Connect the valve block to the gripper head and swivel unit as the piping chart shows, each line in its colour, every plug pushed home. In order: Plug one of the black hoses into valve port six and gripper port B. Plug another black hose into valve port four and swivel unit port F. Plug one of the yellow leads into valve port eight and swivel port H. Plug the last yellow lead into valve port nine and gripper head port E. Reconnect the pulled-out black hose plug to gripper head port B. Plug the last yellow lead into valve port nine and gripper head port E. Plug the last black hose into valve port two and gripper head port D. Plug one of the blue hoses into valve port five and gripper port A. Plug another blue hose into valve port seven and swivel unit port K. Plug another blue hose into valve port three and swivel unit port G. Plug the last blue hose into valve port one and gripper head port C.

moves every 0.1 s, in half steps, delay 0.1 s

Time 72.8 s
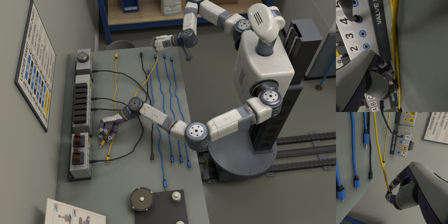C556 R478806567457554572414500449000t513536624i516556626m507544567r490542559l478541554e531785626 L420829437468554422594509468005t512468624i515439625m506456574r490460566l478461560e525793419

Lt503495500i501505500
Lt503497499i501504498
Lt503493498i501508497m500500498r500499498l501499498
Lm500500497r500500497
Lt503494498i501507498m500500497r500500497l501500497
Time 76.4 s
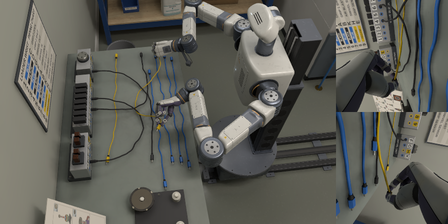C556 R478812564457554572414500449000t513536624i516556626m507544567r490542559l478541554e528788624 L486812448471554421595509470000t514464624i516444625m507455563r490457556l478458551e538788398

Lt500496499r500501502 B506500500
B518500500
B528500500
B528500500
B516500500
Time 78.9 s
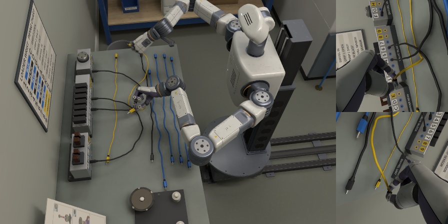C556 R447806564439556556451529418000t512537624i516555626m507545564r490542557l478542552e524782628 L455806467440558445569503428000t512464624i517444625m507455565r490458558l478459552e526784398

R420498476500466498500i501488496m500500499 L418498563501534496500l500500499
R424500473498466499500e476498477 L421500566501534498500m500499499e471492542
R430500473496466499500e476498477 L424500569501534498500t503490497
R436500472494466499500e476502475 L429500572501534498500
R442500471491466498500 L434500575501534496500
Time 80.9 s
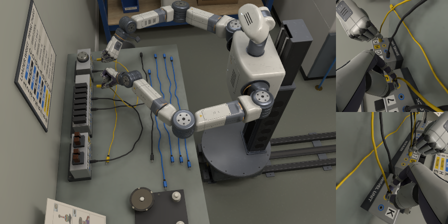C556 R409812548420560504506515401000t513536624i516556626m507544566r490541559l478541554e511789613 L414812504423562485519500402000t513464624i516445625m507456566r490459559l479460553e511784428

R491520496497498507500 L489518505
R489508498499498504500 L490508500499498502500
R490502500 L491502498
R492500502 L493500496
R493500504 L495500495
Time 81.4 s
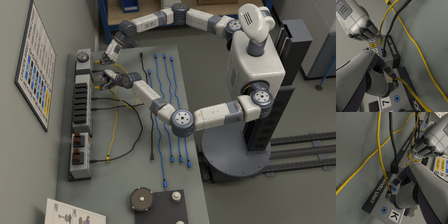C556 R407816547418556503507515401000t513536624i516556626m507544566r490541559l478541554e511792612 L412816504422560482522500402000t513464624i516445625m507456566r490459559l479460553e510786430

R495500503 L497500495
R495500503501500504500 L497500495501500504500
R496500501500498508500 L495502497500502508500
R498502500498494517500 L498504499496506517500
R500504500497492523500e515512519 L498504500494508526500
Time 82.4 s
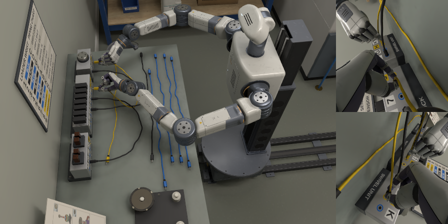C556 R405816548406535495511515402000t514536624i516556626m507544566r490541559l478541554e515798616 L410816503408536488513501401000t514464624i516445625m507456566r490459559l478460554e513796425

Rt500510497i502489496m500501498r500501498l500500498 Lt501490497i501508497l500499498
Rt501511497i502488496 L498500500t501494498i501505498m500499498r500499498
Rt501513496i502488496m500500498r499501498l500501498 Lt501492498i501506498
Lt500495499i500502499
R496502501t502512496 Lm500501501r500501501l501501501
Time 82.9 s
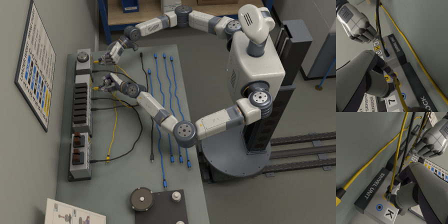C556 R405816548405531494512515402000t513536624i516555626m507545564r490543557l478541552e516800617 L410816503405530489512500401000t514464624i516445625m507455564r490457556l478458552e513799425

R494504501 L496502501i500503499m499501502r500501502
R494504499 L492502502
R491502498 L490502500i501504499m500500502l500500501
R487502499 L487502497t500494498i501505498m500500501
R483502498500500500500 L485504495t500492498i501507498m500500499r500500499
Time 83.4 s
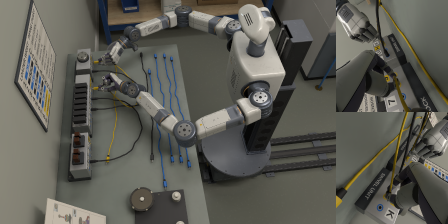C556 R405817548405531494512516402000t513537624i516555626m507545563r489543556l478542551e515800617 L410816504405531489512500401000t513464624i516444625m506456565r490458558l479459553e513799425

R481504498 L481504496t501491497l500499499
R483504498 L483504496i501508497m500499498r500499498l500499498
R479504499 L480504492t501489497i502509497m500499498
R477506499500500500500 L478508493
R475506500 L476508493
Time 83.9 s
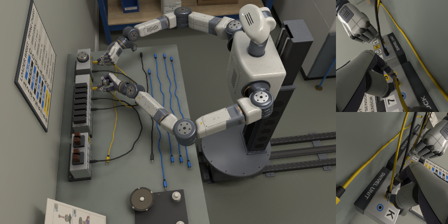C556 R403817547405531493512516402000t514537624i516555626m507545563r489543556l478542551e514801615 L408816503405530489511500401000t514464624i517445625m506455564r490457557l478458551e513797426

R479508499 L476508493
Rt502512496i502487495 L480508494t502490497
R484506500 L486508495
R488504501 L489508496
R492504502 L493506497
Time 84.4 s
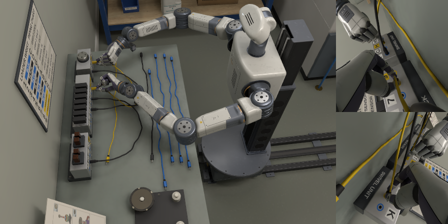C556 R402817547405530493512516402000t514536624i516554626m507545563r489543556l478542551e513801614 L407816503405530489511500401000t514464624i517445625m506455563r490457556l478458551e512797427

R497504503 L496506501
R499502502 L500504502
R499502502
R498502500
Lt503491497r500500499
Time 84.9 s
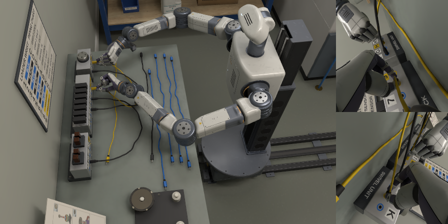C556 R402817547405530493512516402000t514536624i516555626m507545563r489543556l478542551e514801615 L408816503405530489512500401000t513464624i517445625m506455563r490457556l478458551e512797426

Lt503490497i501510496
Rt501508498i501492497 Lt502493498i500506498
R500502502t501503499i501497499 L500504502t501498499i500502499
R502500501t500499500i500501500 L502502501t500501500i500499500r500500501
R502496501t500497500i500503500 L502496501t500503500i500497500
R502488501t500495500i499504500 L504488501t501504500i500494500
R506476501t501494500i499508499m500500502r500498503l501498502 L506476501t502505500i499493500m500502503r500501502l501502504
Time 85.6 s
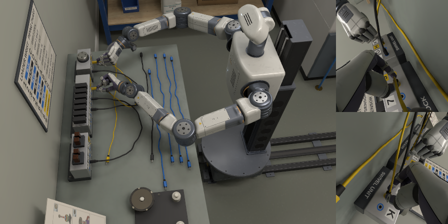C556 R403816548405531493512516402002t513534624i516557626m507545563r489543556l478542551e514800615 L408816503405531489512500401002t513466624i517444625m506455563r490457556l478458551e513797426

R513466501t501497500m500499507r500499503l500499503 L511466502t502503500m500501503r500502506l500501503e500472490
R525456502t501499500i499504500m500499505r500498506l501498506 L523454503t501501500m500501507l501503504
R534452504r500500504l500499503 L534448504i499499500m500500504l501501504
R536456504i500499500m500499504r500500502l501498503 L536456504r500500502l501501504
R528468504r500500502l501499503 L527468502m500500502r500500502
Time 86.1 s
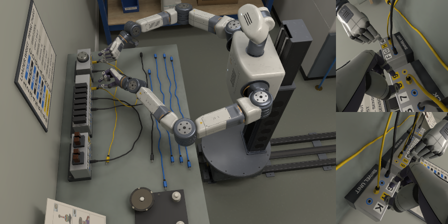C556 R407807548405530493512516402010t514530624i515565626m507544568r490541562l478540556e516796619 L413807504405531489512500401009t515470624i516436625m506456569r490459562l479461556e513792423

R513484501 L513486501r500500502l500500502
Rm499500502r500500502 Lm500500502r500500502
Rm499501502r500500502l500501501 Lm500500502
L500500500m500500502
L501500498m500500502
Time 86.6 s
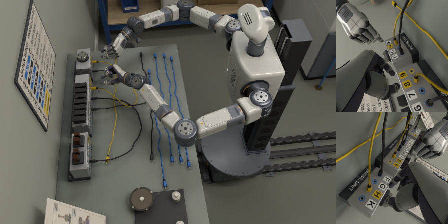C556 R411803548405530493512516402009t514530624i515564625m506543573r490541565l479539559e518794621 L416803504405531489512500401009t515470624i515436625m507457572r490459565l479461559e513790421

R500500502500504498500r500499501 L502498491501496496500m500500502
R500498502497510495500 L500498484503492493500
R499496504495518489500e493478497 L501494471505484488500
R499494506496526482500 L504494458508478484500
R497492507493530481500 L506492449510476481500
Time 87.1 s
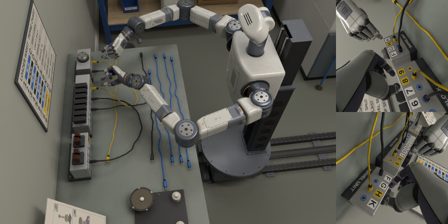C556 R411803549406534499506513401009t514530624i515564625m506543574r490540566l478539559e518792621 L416803501408535484517501402008t515470624i515436625m507457574r490459565l479461559e514789420

R497492507491532481500 L506492445510474481500
R497492507491532481500 L503492444510472481500
R498490509490532484500 L504492446510472481500
R496492509488534484500 L505494441512472483500
R496492509488534484500 L504492439513472485500
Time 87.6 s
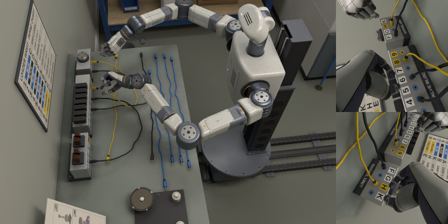C556 R411801552416550521480508402009t514530624i515564625m506543574r490540566l478539559e515789618 L418801486421552468540505409008t515470624i515436625m507457574r490459565l479461559e515787416

R496492509489534486500 L504494437513472485500
R496492509489534486500 L504492437511470487500e507484484
R496496509487534489500e485494481 L504496437512470489500
R496498511488536493500e488488484 L504498437510468491500
R496498511489536496500e488494482 L505500435509468494500
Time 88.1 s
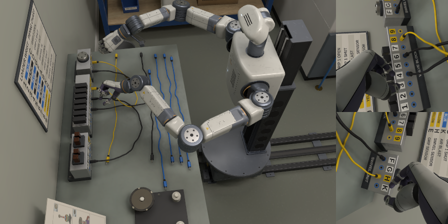C556 R410800555432563538452501412009t514530624i515564625m506543574r490540566l478539559e511788613 L420800470438565457563509423008t515470624i515436625m507457574r490459565l479461559e517785411

R498504511491536496500e487504480 L507504435507468494500
R496506511491536498500e487502480 L505504433505468497500
R496504511494538501500 L505506433504468499500
R496504509497538503500 L505504435500468502500
R496506511499538504500 L505506435497466503500
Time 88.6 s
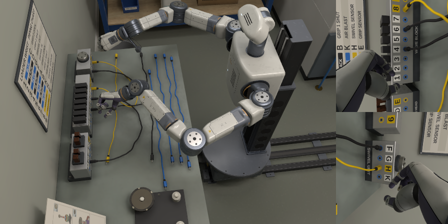C556 R410801559448568552426495432009t514530624i515564625m506543574r490540566l478539559e507787608 L422801453454570446582510444008t515470624i515436625m507457574r490459565l479461559e520785407

R496508511501538506500 L505508435494466501500
R496508511503536505500 L506508437492466502500
R496508511507536504500 L506506437490466502500
R496506509510536506500 L504506439488468503500
R496506509512536505500 L504506439486468501500
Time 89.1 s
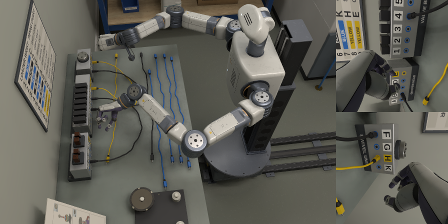C556 R410803563465565567409492460009t514530624i515564625m506543574r490540566l478539559e503787600 L424802435472567431595510471008t515470624i515436625m507457574r490459565l479461559e521785406

R496508509512538505500 L504508439486468501500
R494508510513536503500 L503506444486470501500
R496506507513532501500 L502506448485472499500
R497504505511524502500 L503504460487478499500
R499502504506516501500 L502504473492486500500
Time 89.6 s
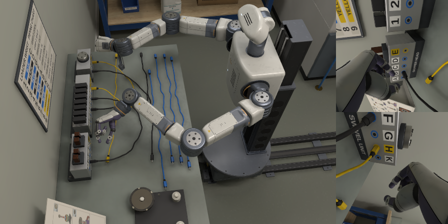C556 R410804566487557581401492490009t514530624i515564625m506543574r490540566l478539559e498787587 L426804419492557419600509497008t515470624i515436625m507457574r490459565l479461559e519786408

hold
L501500496
Le498492500
hold
hold
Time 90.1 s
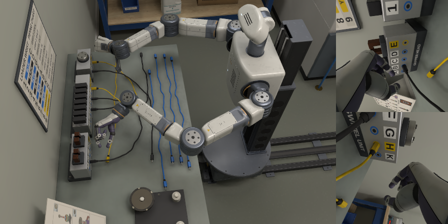C556 R410804566493554584400491497009t514530624i515564625m506543574r490540566l478539559e497787583 L427804416497554416600509503008t515470624i515436625m507457574r490459565l479461559e519786409

B499500500
B490500500
B475500500
R504496501500500502500 L504496501 B460500500
B455500500
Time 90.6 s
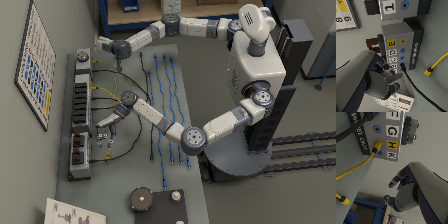C556 R413805567493554584400492497009t514530624i515564625m506543574r490540566l478539559e501787584 L430805416498554416600509503008t515470624i515436625m507457574r490459565l479461559e523785409

B460500500
B475500500
L494508499500498498500
hold
hold
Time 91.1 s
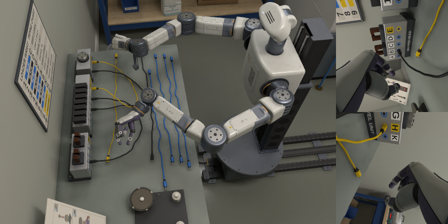C556 R431803569492554584401490497009t514530624i515564625m506543574r490540566l478539559e517787586 L448803418497554416600510503008t515470624i515436625m507457574r490459565l479461559e539785411

hold
hold
L500498500
hold
hold
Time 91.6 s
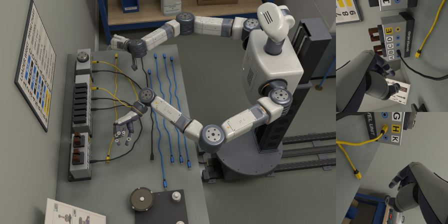C556 R429804569492554584400491497009t514530624i515564625m506543574r490540566l478539559e516787586 L446804418498554416600509503008t515470624i515436625m507457574r490459565l479461559e538785411

hold
hold
R496500499 L489500498
R489500498 L475500498
R483500498 L456500496
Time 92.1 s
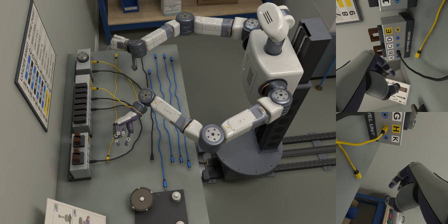C556 R429804569492554584400491497009t514530624i515564625m506543574r490540566l478539559e516787586 L446804418498554416600509503008t515470624i515436625m507457574r490459565l479461559e538785412

R477500497 L441500493
R472502496 L432500491
R472502496 L433500493
R479500497 L448498496
R487500499 L467498498
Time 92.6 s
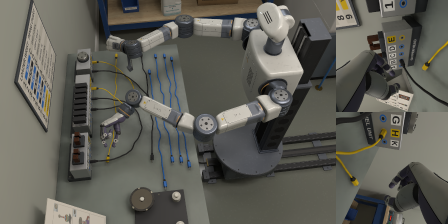C556 R423804568493554584400491497009t514530624i515564625m506543574r490540566l478539559e515786580 L431804416499554416600508504008t515470624i515436625m507457574r490459565l479461559e532784426

L483498498
hold
hold
hold
R500512498 L501512485500502500500
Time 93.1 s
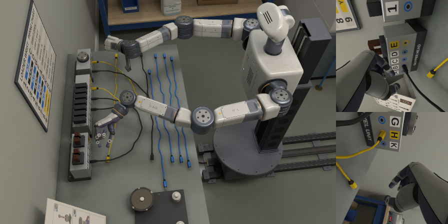C556 R422804568492554584400491497009t514530624i515564625m506543574r490540566l478539559e515786578 L426804416498554416600509503008t515470624i515436625m507457574r490459565l479461559e530783432

R500524498500498500500 L501526471500504500500
R501542496 L501544451500508500500
R501550496500496500500 L498552441500510500500
R503558495 L498558433500510500500
R503556495500496500500 L499556436500510500500e517524459
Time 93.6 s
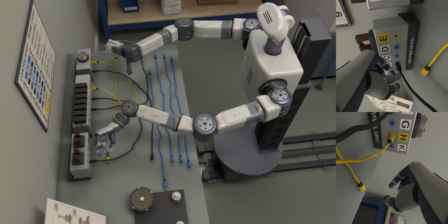C556 R422812567491554584401491495009t514530624i515564625m506543574r490540566l478539559e515790579 L426812407494554416600509499008t515470624i515436625m507457574r490459565l479461559e533788424

R501552496 L501556452500508500500i499499500e513522470
R500542498500498500500 L501558471e511520485
R497534495 L497562495501502498500
R493526496 L493554516i499492502
R491520498 L495544532i499491502
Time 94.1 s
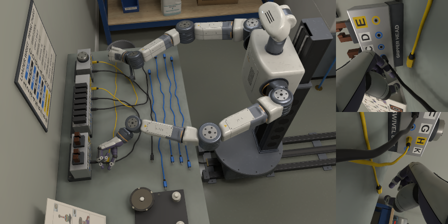C556 R423823566489554583401490493009t514530624i515564625m506543574r490540566l478539559e516796579 L427821398488554417599511493006t515470624i516441624m507457574r490459565l479461559e536793417

R491514498 L496538544i499492502
R494512499 L496534554i499495501
R494512501 L494532563t500501500
R494514501 L494532571i500501500
R494516501 L494532578i501504499
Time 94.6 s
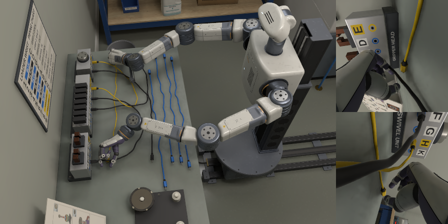C556 R423825565489554584401491493009t514530624i515564625m506543574r490540566l478539559e516797579 L428824403490554417599512496012t515470624i514429627m507457574r490459565l479461559e535794419

R495520503 L492536580i501506499
R495524505 L491540582i502509499
R493524506 L491540582i502511498
R493522506 L490538578i502511498
L496508526i500503499
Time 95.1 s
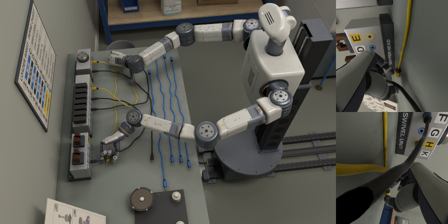C556 R423829566489554584401491493009t514530624i515564625m506543574r490540566l478539559e517799579 L428829413490556418599511496010t512471624i515434626m507457574r490459566l479461559e534797424

Rt505499501i500501500 Lt505500500i500499500
L500504498t504496499i500502499m500500499l500500499
Rt506498501 Lt504492498i501507498m500500497r500500497l500500497
Rt504504500i500496500 Lt504494499i501505499l501500497
Rt504505500 Lt504493499i501505499m500500497r500500497l501499497
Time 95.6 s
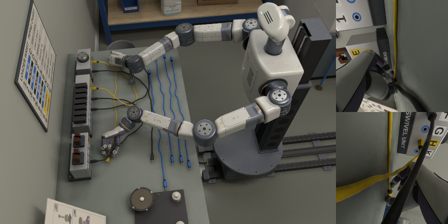C556 R422830566489554584401491493009t512530624i515565625m506543574r490540566l478539559e517799579 L428829417489554417599509493005t512468623i516440624m507457573r490459565l479461558e533797425

Ri500496500 Lt503494499i501505499m500500497r500500497l501499497
Rt503506500i500495500 Li501506499m500500497
Lt503495499m500500497r500500497l500500498
Rt503506500i501494500 Lt503494499i501506499m500500497r500500497l500500498
Rt503504499i501496499 Li501506498m500500497
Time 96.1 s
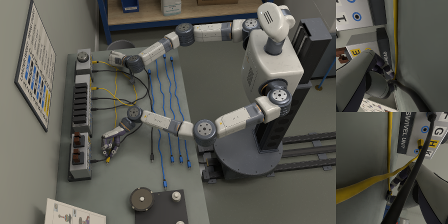C556 R422830566489554584401491493003t512534625i515560626m506543574r490540566l478539559e517799578 L428829417489554417599509493000t514464622i516443624m507457568r490459560l479460554e533797425

Rt503509498i501491497m500500499r500500498l501500499 Lt502493499i501507498m500500497r500499498l500499498
Rt504510497i502489496m500500497r500500497l501500497 Lt502493498m500500497
Rt503509498 Li501507498m500499498r499499499
Rt503509498i502489497m500500497r500500497l500500497 Lt502492498i501508498r499499499l500499499
Rt503510497i502488496m500500497r500500497
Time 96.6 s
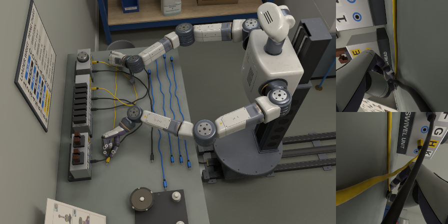C556 R422829566489554584401491493000t513538624i516558626m506544572r490540564l479539557e517799578 L428829417489554417599509493000t513463623i516444624m507456564r490459557l479459551e533797425

Rt503511496i502487496m500500497l500500498
Rt503512496i502486495m500500497r500500497l501501498
Lt503491498i502509497r500499499
Rm500500497r500501497l500501498
hold
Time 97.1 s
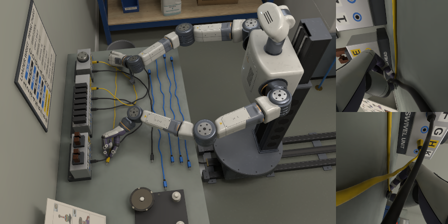C556 R422829566489554584401490493000t513538624i516557626m506544567r490540559l479540554e517799578 L428829417489554417599509493000t513463624i516444625m507456563r490457556l478458551e533797425

Rm500500497r500501498l500501498
hold
Rm500501498r500501499
hold
R498504500
R498502500m500500499r500501499 L500502498
R500494500 L500496498
R502486500 L501488498
R508476500500498500500t502508498i501491497r499501499e500484516 L510476500500500500500t502492497i501508497m500499499
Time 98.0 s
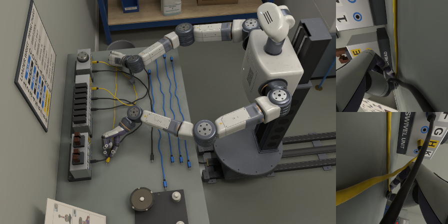C556 R422829566489554583401491493000t513538624i516557626m506545563r490542556l478541551e517799579 L428829417489554417599509493000t514463624i517444625m507456563r490457556l478458551e533796424

R517472502500496500500t502505498i501494498m500500501r500501500 L519468502500502500500t501495499i500505499m500499500
R528468504500494500500m500499502r500500502l500500501 L532466505t501496499i500504499m500500501r500500501l500500501
R536468504500494500500t502506498m500499503l500499502 L543468506500504500500i500504499m500501503r500501502l501501502e521486450
R548472505500490500500i501493498r500499502 L558472509500506500500t501495498i500505498r500501502e527486440
R561478504500488498500t501508498i501492498 L572478510500506500500t501493498i501506498e536488434
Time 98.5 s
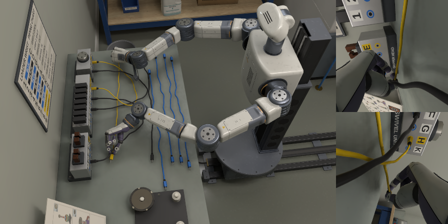C556 R427822566486554583401491489000t514537624i516557626m506544565r490542558l478541552e518796587 L434822417487554417599509491000t514463624i516444625m507455564r490458557l478459551e537794416

R572484508500486498500t501510497i501491497m500500499 L583484511500506498500t501492498i501507498e539496437
R576488507500486500500i502490496m500501498r500501499l501501499 L587488512500506498500t501491497i501509497m500500499r500499499e541500441
R578490508500486500500t502512497i502488496r500501498 L592490515500506498500t501496499i500506498l500499499e546500442
R578490506500484498500t502513496i502488496m500501498l500501498 L593490513500506500500t501495499i501507498l500499500
R578490506500484498500 L591490511502506500500t501493498i501508497
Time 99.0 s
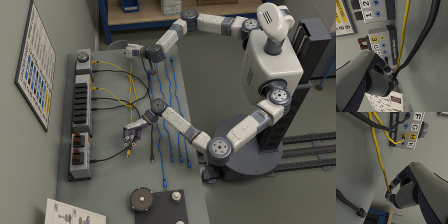C556 R445818568475554580403491476000t514537624i516556626m506545564r490542558l479541552e525796605 L454817421482554418598509484000t514462624i516443625m507456565r490458557l479459552e547793400

R578492508500486500500i502487495r499501499 L592490513501506498500t501494499i501507498
R578490508500486500500e535492553 L592488515500508498500t501496499i501506498
R578488508500484500500e534488549 L592488515500506498500m499500501r500501501l500501501e541490464
R578488508500484498500e538490547 L593490513500506498500i501508498
R580490508500486498500e537492543 L597488518500508500500t501496499i502512497
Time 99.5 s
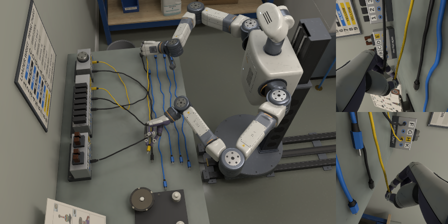C556 R464815569463554576408491462000t514537624i516556626m506545563r490543556l478542551e534795619 L477815423477554419597509478000t515460624i516439626m507455566r490458558l478459552e558792389

R578488508500486500500 L597484518499510502500t500496499i501511497
R571490506500486500500 L588490506500508500500t500503501i499500500m500500506r500501504l501501503
R560490500500488500500 L577494494t499501502i499500500m500500510r500501508l501502507
R547488497500492500500t502511496i502490496 L565494487500504500500i500504499r500501507
R530488497t501510497i501491497 L543494490t500497501i501506499m500500504l500500503
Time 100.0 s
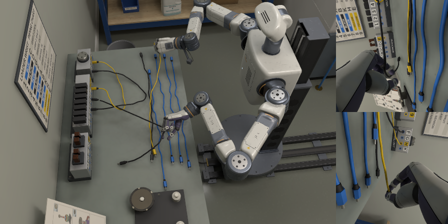C556 R481814572454555570413491451000t514537624i516556626m506545563r490543556l478542551e544793630 L496813429473554420596507473000t515459624i514432627m506457570r490459562l479461556e565791384

Rt501506498i501494498 Lt500495500
Rm500499502r500499501l501499501 Lt500495500
Rr500499502l501499502 Lt501497498i501505499
Rm500499503r500499502 Lt501494496i502512497m500500497r500500498l500500498
Lt501498498i501507498r500500497l501500497
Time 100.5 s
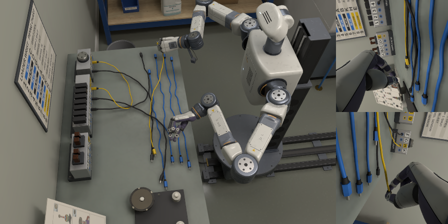C556 R484813571453555569414491449000t514537624i516557626m506545565r490542557l478541552e545793631 L502812428471554421595508470000t515454625i516440626m506456574r490460566l479461559e569791381

Li500505499m500500497r500500497
Lm500500497r500500497l500499498
Lt500497499m500500497
L501500498
L497496488t500501500i500501500m500501500
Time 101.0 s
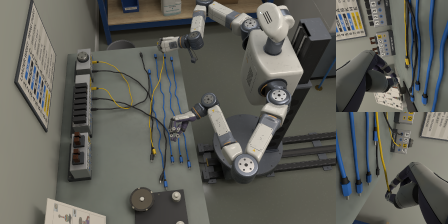C556 R485812571453554570414491449000t514537624i516557626m506544566r490542558l478541553e545793631 L502812427471554421595508470000t515455624i516444625m506456569r490460562l479460556e568791381

L490494474t500508501i500497500m500500502r500500502l500500502
L480488451t500513500i499493500m500499503r500499503
L473484430500498500500t500512500i499493500m500499503r500499503
L470480415r500500502l500500502
L468478409m500500502
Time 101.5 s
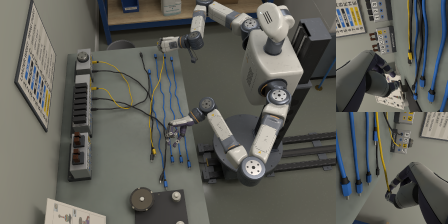C556 R485812571453554570414491449000t514537624i516557626m506544566r490542558l478541553e545793631 L498810418471554421595508471004t515467624i515438625m506456572r490459564l478460558e575789377

L469478413500500502500r500501501
L470480419m500501501l501501501
L475484436
L484490457
L493494477500498500500
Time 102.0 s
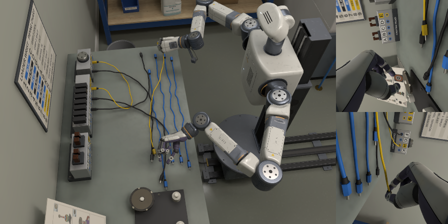C556 R485812571453554570414491449000t514537624i516557626m506544566r490542558l478541553e545793631 L491805397472554421595509471008t515470624i515437625m507456574r490460566l479461560e588787372

hold
hold
hold
hold
L498518500499500496500
L496540499498500490500t500496499i500504499l500500499e492498502
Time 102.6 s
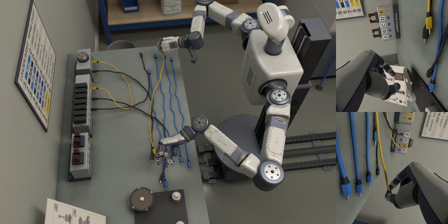C556 R485812571453554570414491449000t514537624i516557626m506544566r490542558l478541553e545793631 L490804394472554421596509472008t515470624i515437625m507456574r490460566l479461560e588786372

L492564500496498482500t499500500i500499500l500500499e479504507
L491578498495498479500t500496499i500503499
L494582499495498481500t501493498i501506498m500500497r500500498l500500498
L496572499495500489500t501490497i501510497r500500497l501500497
L498554500499500494500i501507498m500500497r500500497
